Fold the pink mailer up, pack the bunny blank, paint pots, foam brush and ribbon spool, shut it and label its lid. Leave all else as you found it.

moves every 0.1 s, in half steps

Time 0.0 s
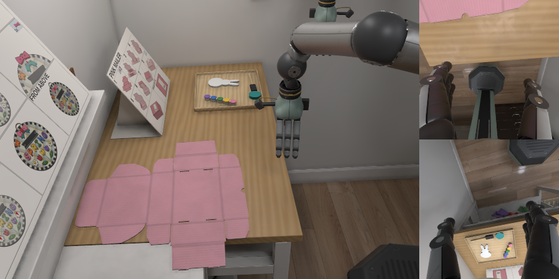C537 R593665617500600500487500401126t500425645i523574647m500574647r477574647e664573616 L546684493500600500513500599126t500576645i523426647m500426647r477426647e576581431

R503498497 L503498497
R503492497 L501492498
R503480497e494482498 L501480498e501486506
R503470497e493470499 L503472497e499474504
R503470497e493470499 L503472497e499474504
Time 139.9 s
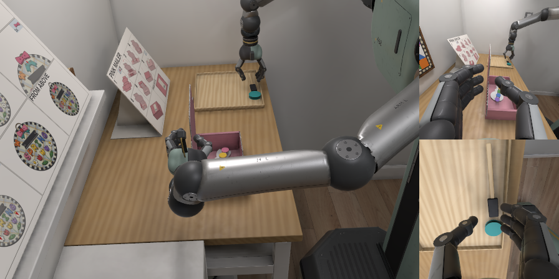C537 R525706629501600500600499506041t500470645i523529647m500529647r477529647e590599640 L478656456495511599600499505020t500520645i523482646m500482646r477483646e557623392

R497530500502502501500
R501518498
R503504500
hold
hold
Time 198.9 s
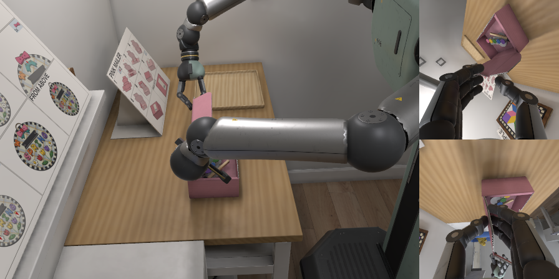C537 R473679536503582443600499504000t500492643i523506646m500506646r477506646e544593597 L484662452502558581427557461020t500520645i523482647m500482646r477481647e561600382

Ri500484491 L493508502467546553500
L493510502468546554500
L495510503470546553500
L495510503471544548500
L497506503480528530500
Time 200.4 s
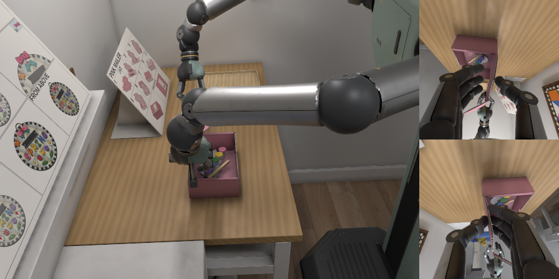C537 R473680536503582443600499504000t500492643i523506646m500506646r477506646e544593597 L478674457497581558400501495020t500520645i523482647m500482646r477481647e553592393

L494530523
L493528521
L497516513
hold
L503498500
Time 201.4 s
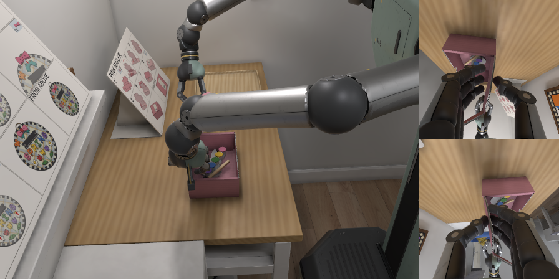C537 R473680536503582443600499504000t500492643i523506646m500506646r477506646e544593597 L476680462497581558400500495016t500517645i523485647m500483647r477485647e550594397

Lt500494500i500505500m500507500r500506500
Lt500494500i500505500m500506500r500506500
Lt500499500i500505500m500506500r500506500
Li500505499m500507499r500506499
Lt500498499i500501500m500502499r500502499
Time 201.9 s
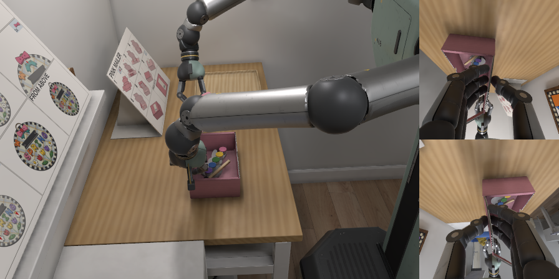C537 R473680536503582443600499504000t500492643i523506646m500506646r477506646e544593597 L476680462497581558400500495002t500512646i523492647m500492647r477492648e550594397

Lt500484493i500505498m500506497r500507497
Lt500473485i500511494m500511494r500512494
Lt500467478i500516492m500517491r500518491
Lt500469479i500515492r500518490
Re495514493 Lt500470480m500518491r500519490
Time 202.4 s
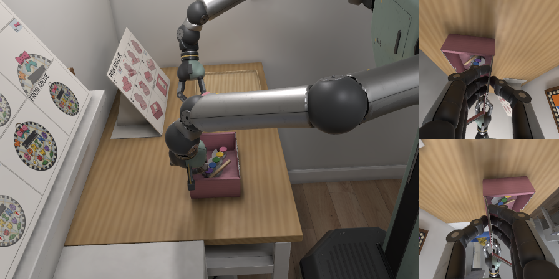C537 R473679536503582443600499504000t500491643i523506646m500506646r477506646e544593597 L476680462497581558400500495000t500508644i523494646m500494646r477493647e550594397

R503498500e494526492
Re496528489 Li500515492r500518491
Re493530489
Re493534486
R503498500e493532484
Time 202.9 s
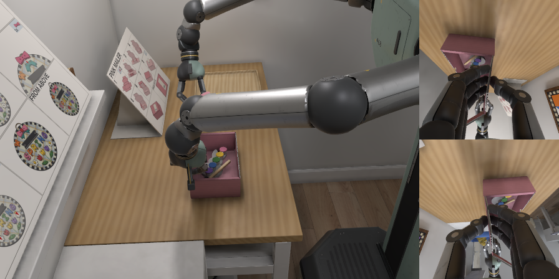C537 R473679536503582443600499504000t500491643i523506646m500506646r477506646e544600597 L476680462497581558400500495000t500508644i523494645m500494646r477493647e550594397

R504500498500502500500e496530486 L503498500500498500500
R510502498498518499500e513534521 L507500501501482498500
R514502496495536496500 L512500505504462498500
R517500496494546498500 L516500508505452497500
R518500494494550498500 L516498508505450497500
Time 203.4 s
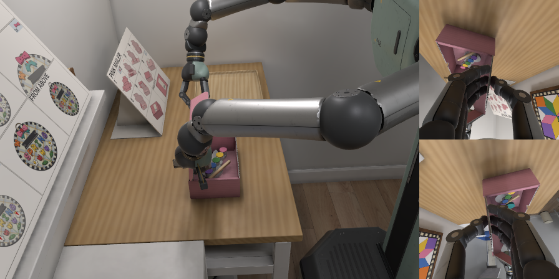C537 R474680536491581442598497481000t500491644i523505645m500506646r477506646e550610606 L478681462485580557404503471000t500508644i523495645m500494646r477493647e555598389

R516500493494550498500 L514498511505450497500
R516500490494550498500 L514500514505450497500
R517500486494550498500 L516500516504452498500
R518500484494548498500 L516500518506452499500e509510489
R518500484496548499500 L516500521506452499500
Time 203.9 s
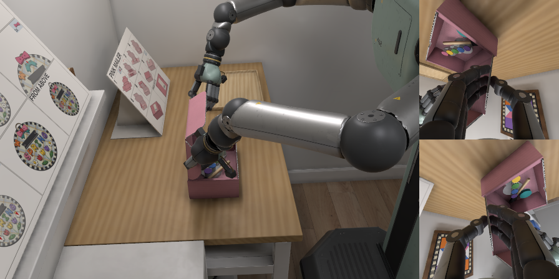C537 R478680534467579449579493439000t500491644i523505645m500505646r477506646e560617618 L481681465461579548428507431000t500508644i523495645m500494646r477493647e562602381

R518500481496548499500 L517500524503452500500
R515500479496548499500 L514500527503452500500
R513500477496548499500 L510498529504452501500
R512500473496550499500 L507498529504452498500
R510498472498548499500 L506498531504452498500
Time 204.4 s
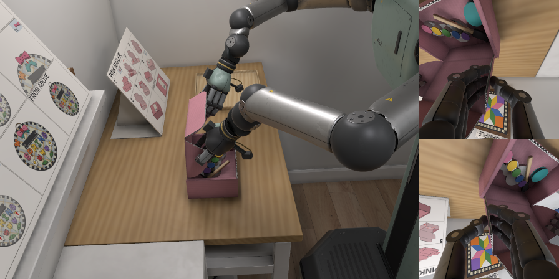C537 R481680530449578464547490412000t500491644i523505645m500505646r477506646e560621616 L483681470445578530463510408000t500508644i523494645m500494646r477494647e558605385

R507498469498546499500e460504451 L503498531503452497500e451498566
R504498470498544499500e455498442 L499498530501456498500e449496575
R506498471498538499500e459504440 L500498528500462500500t500471481i500518491e455500574
R508500475497532503500e466510446 L504500527500468503500e469506565
R517506480499520514500 L518504520501478514500i500519490r500514492e480510543
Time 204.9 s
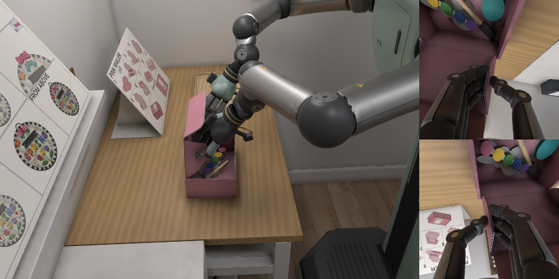C537 R482680524438578487504487401000t500491644i523507646m500505646r477504645e551623604 L482681476437578506506513401000t500508644i523492646m500494646r477496646e547605402

R530512486501506524500i500481491m500481490r500486492 L533512514501490524500e495518519
R538514492500498528500 L541516510498498527500e501528506
R539516493499494530500 L541516510497500529500e499532504
R532516493501494527500i500479489 L534516510497502526500e501524506
R528516494501496521500e506470521 L529516509498502522500i500521489r500512494e499516507
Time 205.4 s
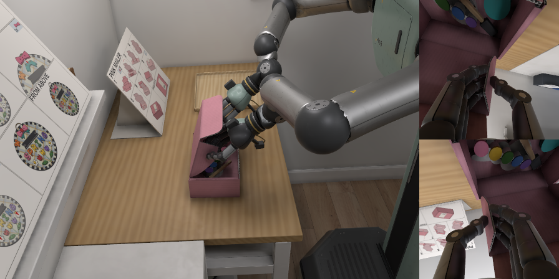C537 R489684523421560489504487401000t500491644i523508647m500505646r477503645e558627611 L490684478420560502509515402000t500508644i523491646m500494646r477497645e547611404

R522514489500494518500r500488493e483444502 L523512506498502519500
R521514494502494517500e467432483 L522512508499502517500
R520514491500496516500 L521512509497502516500
R516512493501496514500 L519508508497502513500
R510510498503494513500e458458444 L515508507497502510500
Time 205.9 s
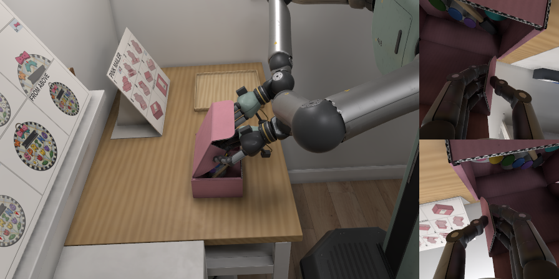C537 R494687523413548488506486401000t500491644i523508647m500505646r477503645e549611605 L495687478412547500508516402000t500509644i523491647m500494646r477497645e546612407

R508510496503494513500e468492448 L515508507495502512500
R511508499503496513500e475520448 L515508507497502513500
R510504503504496511500e482526459 L512506507
R504502501i500478488r500489494 L506502508497502503500
R501500496502498504500
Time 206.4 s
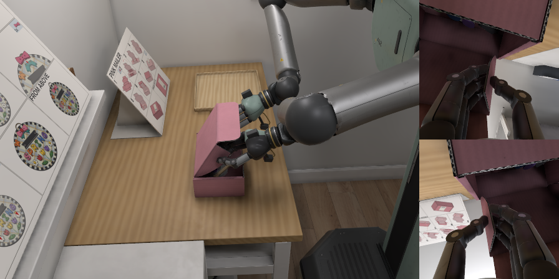C537 R496689524410541487508487401000t500491644i523508647m500505646r477503645e544612595 L497689479408540500507516402000t500509644i523492646m500494646r477497646e544612412

Li500522488r500511494
hold
Rt500525485i500480489m500482490r500489494
Rt500513494i500490495m500491496r500495497 L503500503
R500500497t500499500i500499500m500500501r500501500e507512511 L503500500
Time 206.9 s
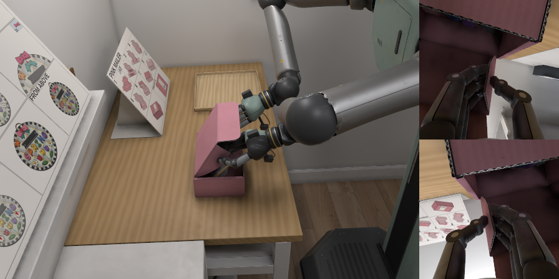C537 R496689524409541487508486401000t500491644i523508647m500505646r477503645e543612594 L497689478408540500507516402000t500509644i523492646m500494646r477497646e544612412

Ri500501500m500501500e512518517 L504500498
R501500498r500501500 L504500498
R506496499t500500499i500501500m500501499r500501500e503512503 L503500497497502500500
R514492501t500499500i500501500m500502500r500502500e498506493 L503502497
R533486507505496497500t500496500i500506500m500506500r500506500e507498514
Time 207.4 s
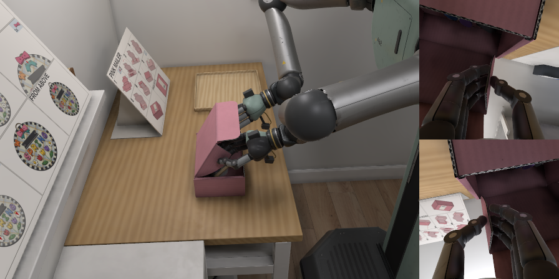C537 R498688524410541487509488401003t500487644i523510647m500508647r477506645e544615595 L498689477408539500507516402000t500508644i523494645m500494646r477494646e543610412

R549478509509492489500t500491500i500509500m500511500r500512501e520490545 L503502500
R545480508509492486500t500485500i500511500m500513500r500515501e549496582
R530486511506490487500t500484500i500509500m500511500r500513501e577516610 Lt500471482i500519490r500515493
R519490515502490488500t500487499m500507500e592526609
R513492521500490487500t500495500
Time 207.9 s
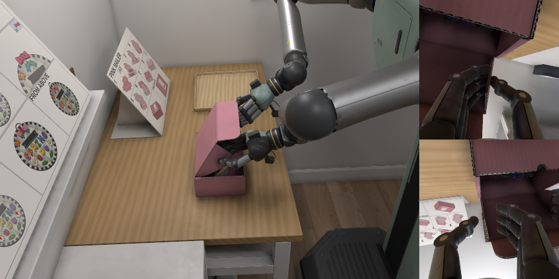C537 R506684527417552482516492402034t500470644i523522647m500522647r477522646e557616615 L498689477408540500506516401000t500508644i523494645m500494646r477494647e543610412

R512494520501490486500t500503500
R512494520503490487500t500506501
R512496520503490487500
R507490529500486482500
R501478550497474472500t500502500
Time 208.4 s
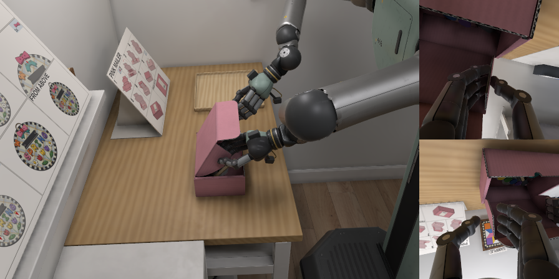C537 R508681534428564473526489404030t500475645i523523647m500523647r477523646e571613628 L498689477408540501506516401000t500508644i523494645m500494646r477494647e543610412

R498468566501464464500
R494452560508456465500
R488438540514450470500
R484436510519446480500
R483438486522444489500e449450468 Li500518490r500516491
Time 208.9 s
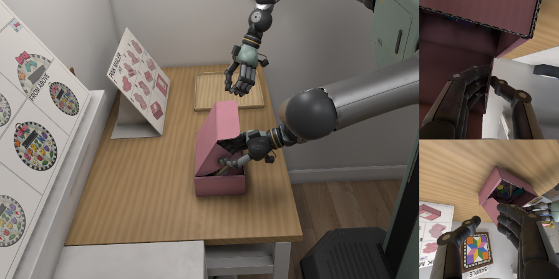C537 R506668545462582457562489422030t500475645i523523647m500523647r477523646e579599634 L498689478408540500506515401000t500508644i523495645m500494646r477494647e543610412

R483442468522442495500e433450452
R483446458523442498500e426442439
R479456447525444498500e417440424
R478466435527448496500e410442402
R477480421528452492500e406448381
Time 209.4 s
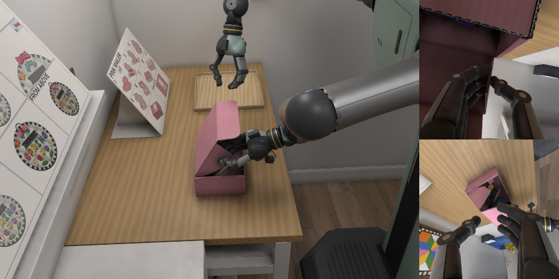C537 R501657531487592464593499462030t500475645i523523647m500523647r477523646e560584617 L498689478408540500506515401000t500508644i523495645m500494646r477494646e543610412

R474490412528456492500e411450359
R474500403530460491500
R473506400530462491500
R475508404528466492500
R477508411528468492500
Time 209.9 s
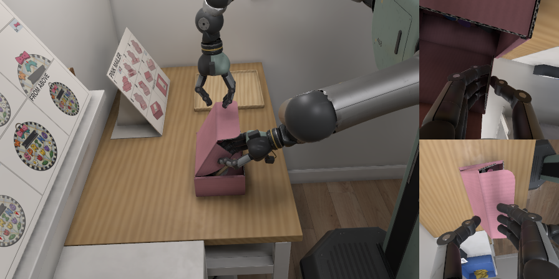C537 R494658506505599489600494498030t500475645i523523647m500523647r477523646e541573572 L498689477408540501506516401000t500508644i523495645m500494646r477493647e544610412

R485504436519478495500
R496500471
hold
R501498508 Lt500472483i500516491m500518490r500519491
R502498504500500500500
